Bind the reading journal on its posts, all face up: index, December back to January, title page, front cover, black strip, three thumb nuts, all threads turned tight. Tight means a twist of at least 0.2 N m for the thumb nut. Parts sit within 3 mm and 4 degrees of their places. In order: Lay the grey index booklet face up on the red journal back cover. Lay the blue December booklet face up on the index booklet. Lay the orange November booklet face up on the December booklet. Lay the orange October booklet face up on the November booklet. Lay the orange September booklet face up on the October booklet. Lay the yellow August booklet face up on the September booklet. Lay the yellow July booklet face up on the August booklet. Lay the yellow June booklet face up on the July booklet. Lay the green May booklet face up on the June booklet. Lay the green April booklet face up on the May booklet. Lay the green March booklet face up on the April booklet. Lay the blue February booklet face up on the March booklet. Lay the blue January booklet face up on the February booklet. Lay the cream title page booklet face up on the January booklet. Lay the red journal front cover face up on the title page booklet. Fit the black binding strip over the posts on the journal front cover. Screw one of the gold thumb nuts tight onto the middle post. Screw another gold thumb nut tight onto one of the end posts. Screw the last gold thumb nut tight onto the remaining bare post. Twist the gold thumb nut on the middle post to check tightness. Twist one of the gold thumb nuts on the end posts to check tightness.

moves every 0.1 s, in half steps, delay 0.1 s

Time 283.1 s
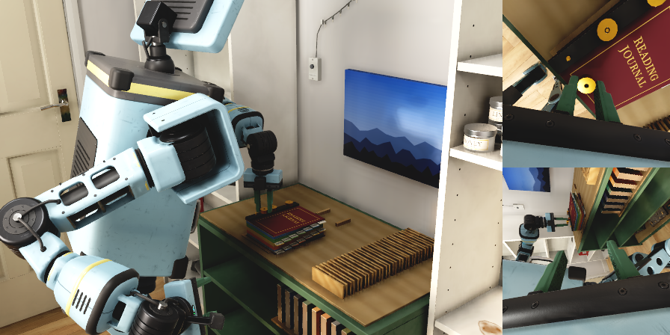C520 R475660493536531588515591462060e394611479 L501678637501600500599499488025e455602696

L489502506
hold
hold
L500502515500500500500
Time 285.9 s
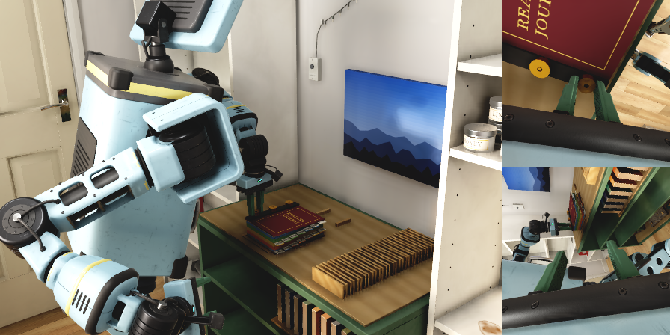C520 R475660493536531588515591462060e394611479 L498683643500600501413500451025e458590696

L503502495498614501500
L503502495498612501500e512482492
L503502495498614501500
L502502493498614501500
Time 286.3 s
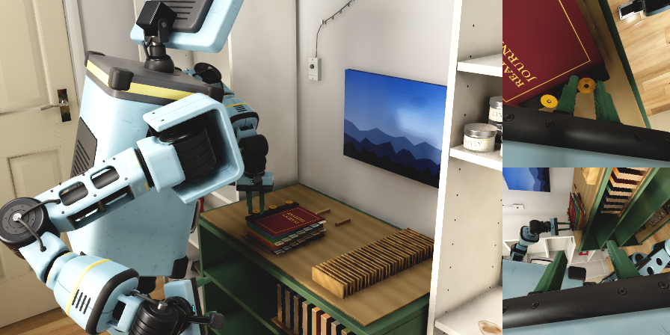C520 R475660493536531588515591462060e394611479 L498683643500600501410500543025e460586694

L500502494498614501500e514478491
L500500494499614503500
L501500496501614502500
L501500496500612500500
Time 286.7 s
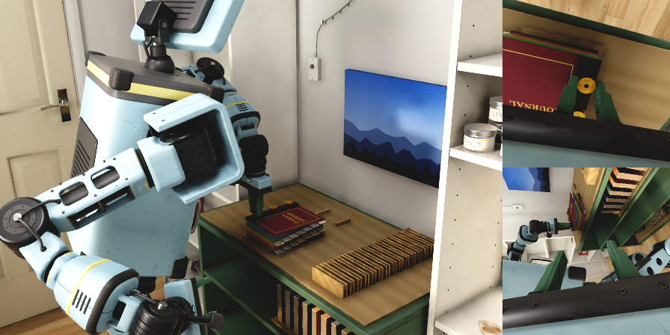C520 R475660493536531588515591462060e394611479 L498683643500600500463500593025e463582693

L501500496500612500500e515480487
L501500497500614500500
L499500498500614500500
L499500498500606500500e513484488
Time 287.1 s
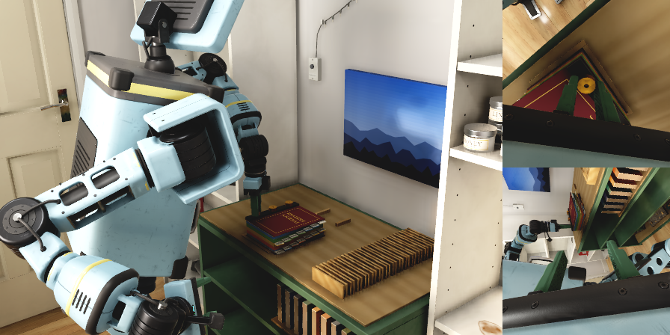C520 R475660493536531588515591462060e394611479 L498683642500600500553500585025e465579691

L499500498500566500500
hold
hold
hold
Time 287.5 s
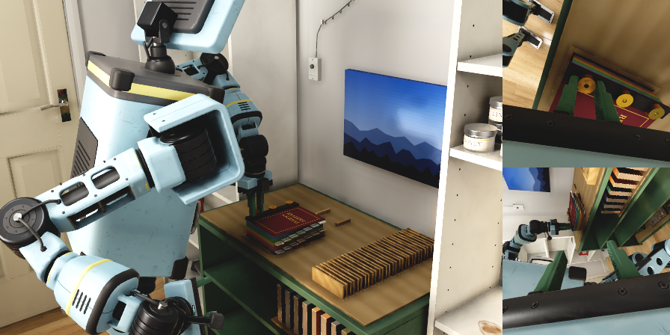C520 R475660493536531588515591462060e394611479 L498683642500600500569500573025e466577690

L500500500500472500510e484528516
L500500500500442500508e467552529
L501500502500414500500
L499500503500394500500
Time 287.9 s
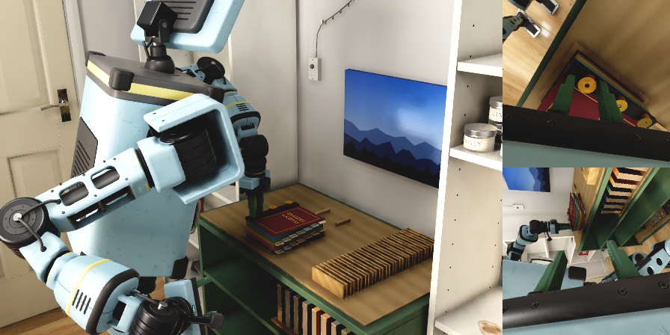C520 R475660493536531588515591462060e394611479 L498683642500600500526500597033e462584693

L500500500500386500500
L500500500500386500500
L498502501500384500500
L500502500500386500500
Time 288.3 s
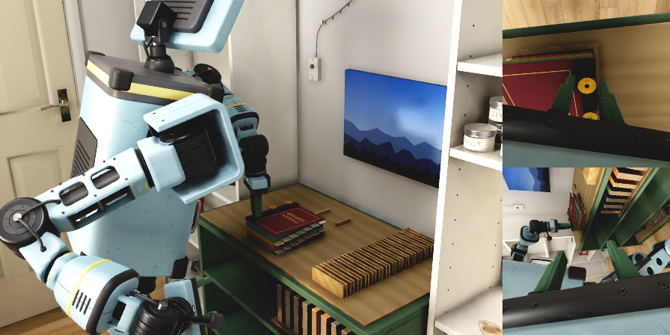C520 R475660493536531588515591462060e394611479 L498683642500600500444500583033e459589695

L500500500500384500500e491516505
L500500500499384498500
L500500500499386498500
L500500500500384500500e491518505
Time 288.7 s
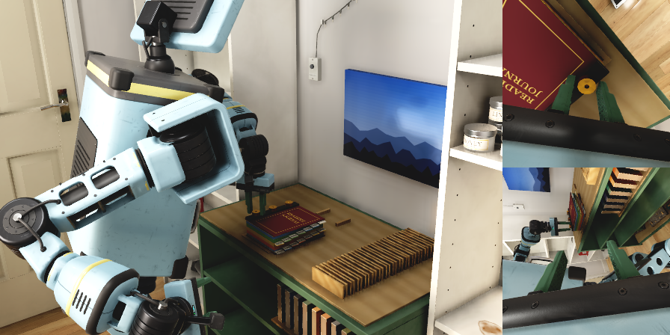C520 R475660493536531588515591462060e394611479 L498683642500600500402500521033e456594697

L500500500500386500500
L500500500500386500500
L500500500500386500500e489516504
L500500500500386500500
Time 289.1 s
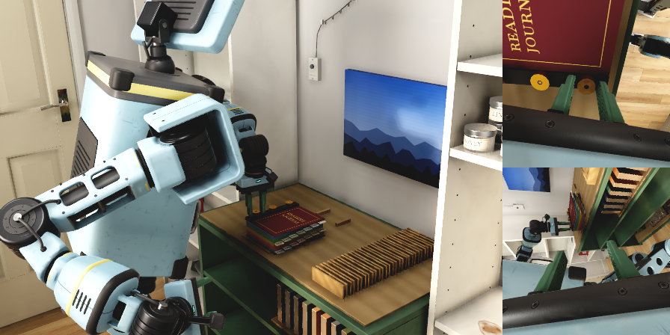C520 R475660493536531588515591462060e394611479 L498683642500600500428500431033e454598697

L500500500500386500500
L498502501500386500500e490520503
L500500500500384500500
L500500500500384500500
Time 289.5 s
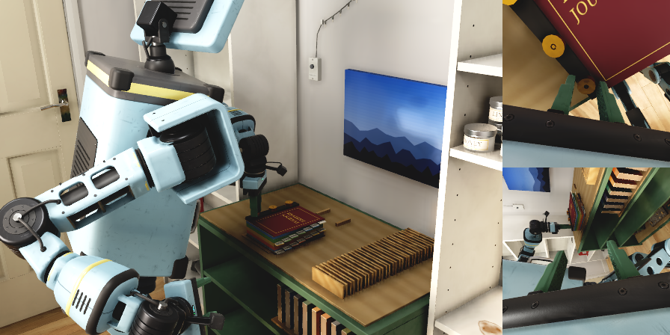C520 R475660493536531588515591462060e394611479 L498683642500600500506500400033e452602698

L500500500500386500500e490516501
L500502500500386500500
L500500500502384499500
L498502501500384500500e491520499
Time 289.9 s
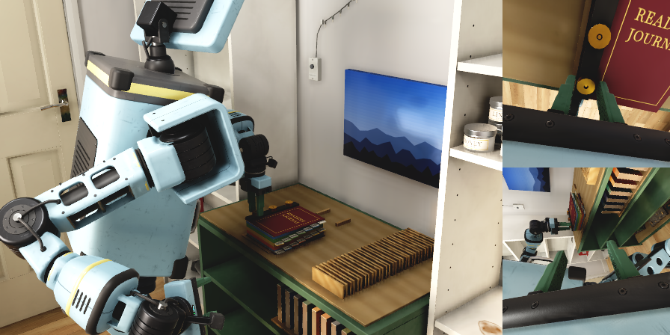C520 R475660493536531588515591462060e394611479 L498683642500600500580500439033e450607698

L500500500500386500500
L500500500500384500500
L500500500500384500500e491520497
L500500500500394500500
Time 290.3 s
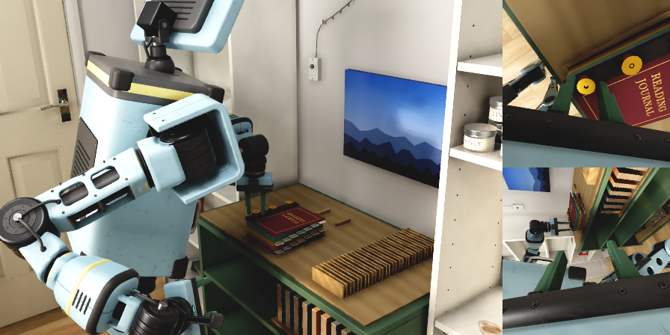C520 R475660493536531588515591462060e394611479 L498683642500600500599500511033e448611697

L500500500500434500500
L500502500500476500500
L500500500500496500500
hold
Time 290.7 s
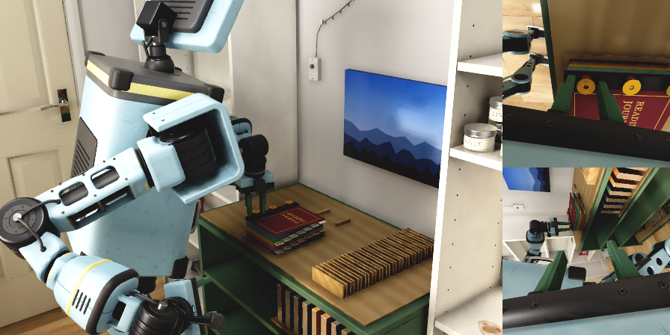C520 R475660493536531588515591462060e394611479 L498683642500600500592500540033e447613697

L500500500500508500467
L500500500500548500500
L500500500500590500500e511480503
L500500500500610500500
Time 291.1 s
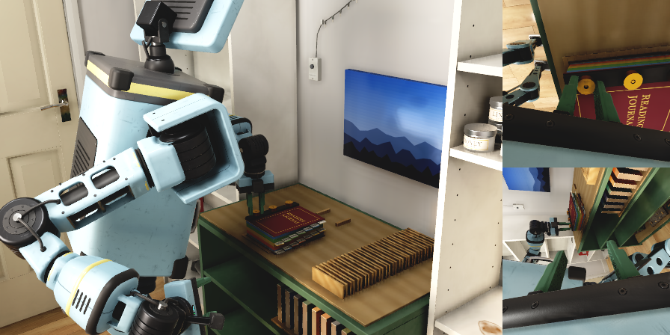C520 R475660493536531588515591462060e394611479 L498683642500600500600500495024e448611697

L500500500500612500500
L500500500500612500500e511478501
L500500500500614500500
L500500500500614500500
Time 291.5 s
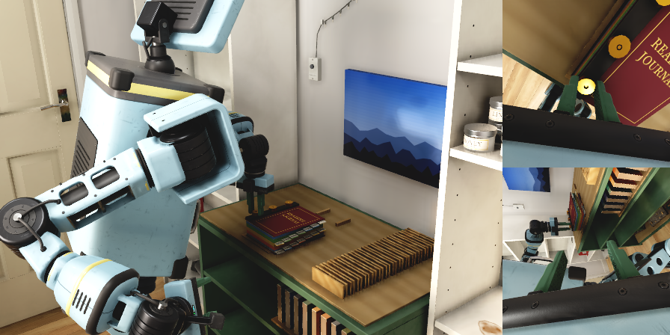C520 R475660493536531588515591462060e394611479 L498683642500600500562500422024e450606698

L500500500500614500500e511478501
L500500500500612500500
L500500500500612500500
L500500500500614500500e510478499
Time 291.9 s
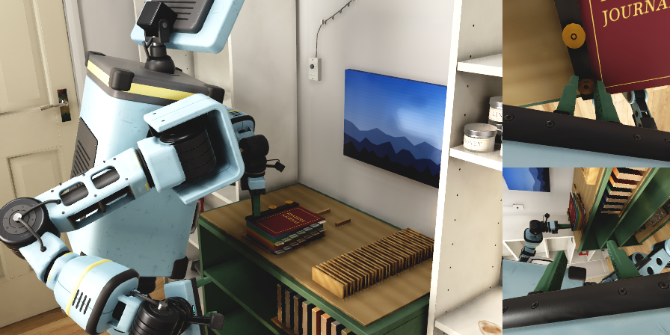C520 R475660493536531588515591462060e394611479 L498683642500600500483500401024e452602698

L500500500500614500500
L500500500500614500500
L500498500500614500500e510478499
L500498500500612500500
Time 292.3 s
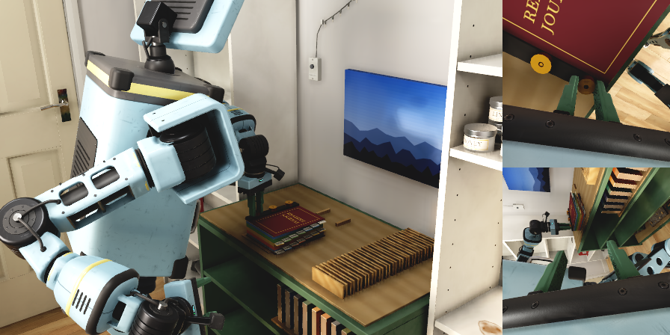C520 R475660493536531588515591462060e394611479 L498683642500600500414500448024e454598697

L500498500500612500500
L500498500500614500500e510478497
L500498500500614500500
L502498499500612500500
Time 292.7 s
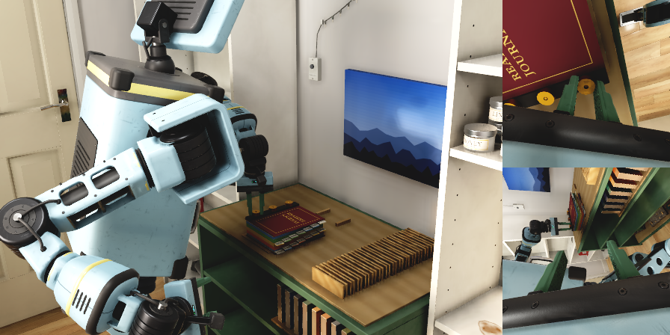C520 R475660493536531588515591462060e394611479 L498683642500600500405500530024e457594697

L502498499500612500500e511478494
L502498499500614500500
L502498499500614500500
L502498499500614500500e513478494
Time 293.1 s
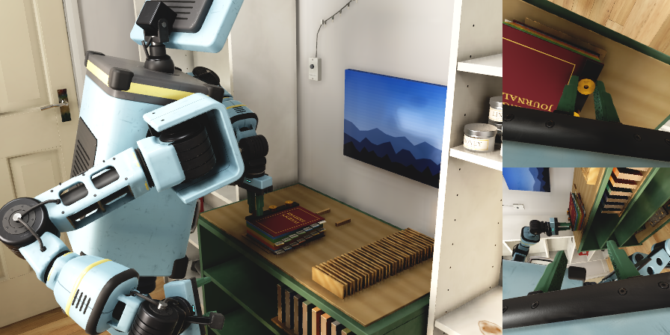C520 R475660493536531588515591462060e394611479 L498683642500600500450500587024e459590695

L502498499500614500500
L502498499500614500500
L502498499500614500500e512478492
L502498499499612498500
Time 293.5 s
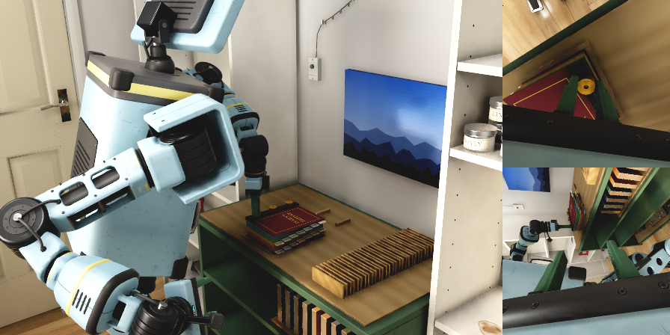C520 R475660493536531588515591462060e394611479 L498683642499600500533500594024e461585694

L502498499499604498500
L502498499500566500500
L502498499502526499500
hold
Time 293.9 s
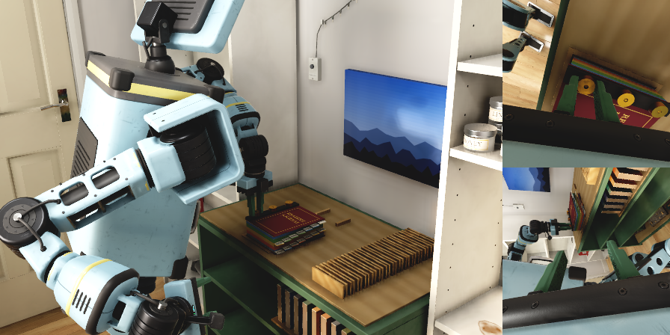C520 R475660493536531588515591462060e394611479 L498683642500600500575500566024e463583693

hold
L502498499500472500510
L502500499500440500509e496504501
L500500500499412498500
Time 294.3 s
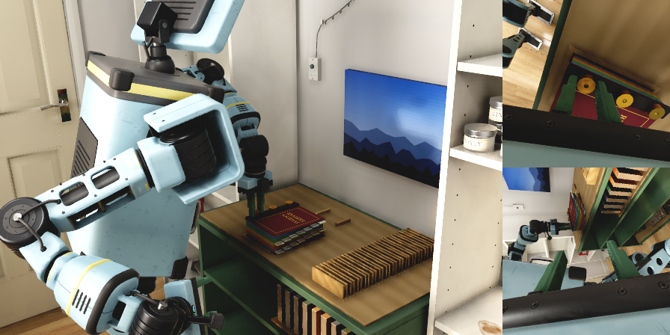C520 R475660493536531588515591462060e394611479 L499683642500600500552500585033e462584693

L500502500499392498500
L498504501498384501500
L498500501500384500500e492516507
L500500500500384500500
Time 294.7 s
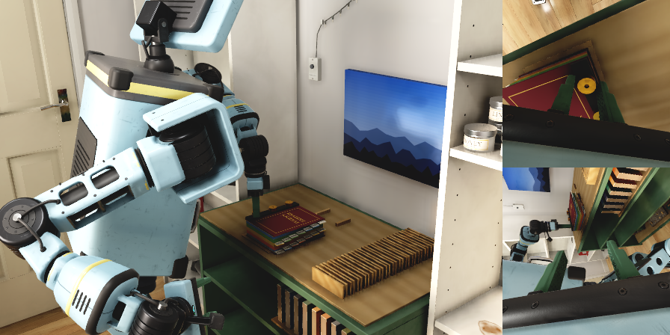C520 R475660493536531588515591462060e394611479 L498683642500600500469500595033e460588695

L500500500500382500500
L500500500500382500500
L498500501500382500500e489516506
L500500500500382500500
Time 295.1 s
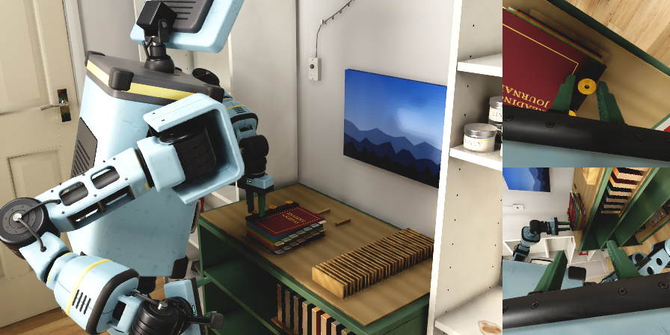C520 R475660493536531588515591462060e394611479 L498683642500600500407500537033e457592696

L500500500499382498500
L500500500500384500500e489518506
L500500500500384500500
L500500500500382500500
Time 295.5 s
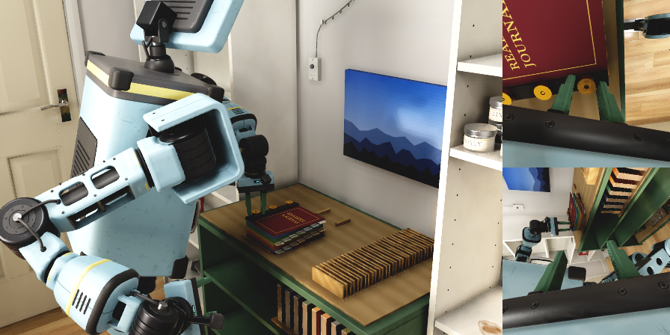C520 R475660493536531588515591462060e394611479 L498683642500600500412500452033e455597697

L500500500500382500500e489518504
L500500500500384500500
L500500500500382500500
L498502501500384500500e490518503
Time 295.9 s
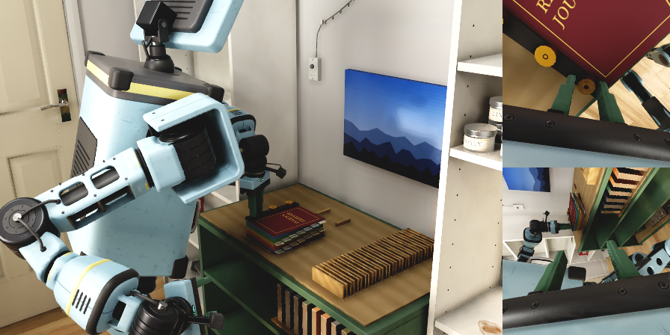C520 R475660493536531588515591462060e394611479 L498683642500600500471500404033e453601697

L500500500500384500500
L500500500500382500500
L500500500500384500500
L500500500502384499500e493516498
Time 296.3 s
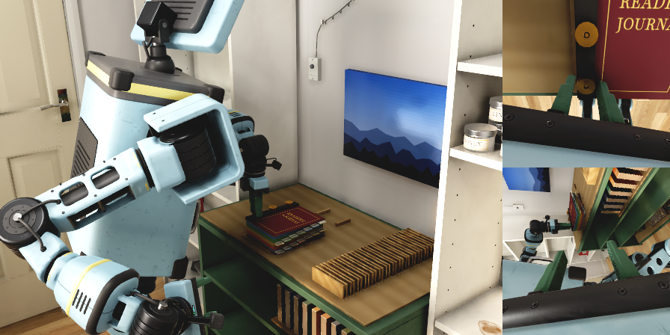C520 R475660493536531588515591462060e394611479 L498683642500600500555500416033e450606698

L500500500502382499500
L500500500500382500500
L498502501498384501500e491520499
L500500500500382500500
